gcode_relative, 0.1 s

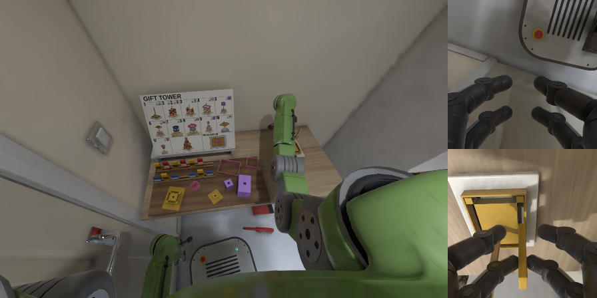R 569 -504 949, -3 -37 -93, 99 -11 2, 30, tips 18 -23 147, 18 23 146, -18 10 147, -18 -10 147. L 196 190 678, 0 0 -100, -98 -20 0, 21, tips 18 18 146, 18 -18 147, -18 -18 147, -18 18 147. Base. Head -14 53. Camera 104 -19 1589, 58 -14 -80, -24 -97 0

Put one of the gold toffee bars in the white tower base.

T1 G91 G1 X0.1 Y-0.1 Z-2.1 A0.0 B0.0 C0.0 S30.5
T2 G91 G1 X0.0 Y0.0 Z0.0 A0.0 B0.0 C0.0 S20.7
